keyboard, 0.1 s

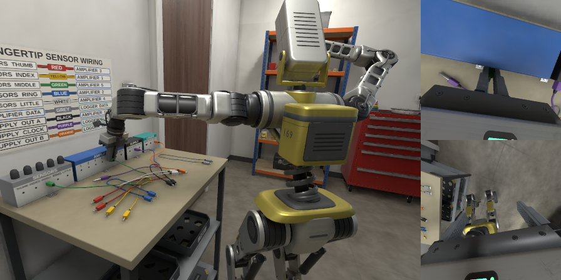R 421 36 987, 0 100 0, 98 0 19, 110. L -420 334 859, -27 96 11, 38 0 93, 12. Base. Camera 388, 1 27 96, 100 -4 0

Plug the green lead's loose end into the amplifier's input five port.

L> d2 s1 z15
